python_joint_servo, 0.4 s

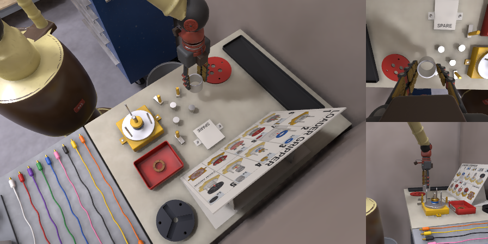R joints -21 25 29 76 0 48 44, 642 233 107, 2 0 -100, -40 -92 -1, 54. Torso joints 255. Base. Camera 851 -189 784, -23 35 -91, 89 45 -5
arm.servo_j([-0.363, 0.441, 0.505, 1.330, -0.002, 0.842, 0.773])
arm.gripper.move(0.054)
torso.move(0.255)
base.move(0.000, 0.000, 0.000)

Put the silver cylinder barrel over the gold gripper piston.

arm.servo_j([-0.269, 0.254, 0.521, 1.487, -0.001, 0.870, 0.646])
arm.gripper.move(0.045)
